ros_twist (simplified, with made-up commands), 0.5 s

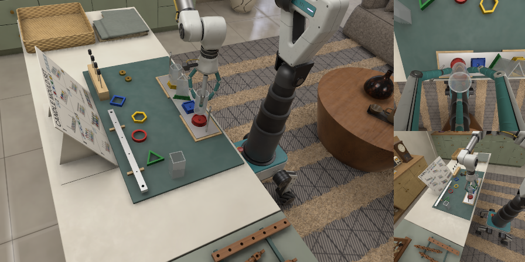R 423 -4 916, 0 -1 -100, -52 -86 1, 44, tips 0 -27 199, 25 14 199, -25 15 199. Base. Camera 893 729 1664, -37 -58 -73, -89 44 10

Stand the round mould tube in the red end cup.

twist: {linear: {x: 0.000, y: -0.001, z: -0.026}, angular: {x: 0.00, y: 0.00, z: 0.00}}
gripper: {position: 0.029}
thumb: {thumb_x: 0.000, thumb_y: 0.000, thumb_z: 0.000}
index: {index_x: 0.000, index_y: 0.000, index_z: 0.000}
middle: {middle_x: 0.000, middle_y: 0.000, middle_z: 0.000}
cmd_vel: {linear: {x: 0.000, y: 0.000}, angular: {z: 0.000}}
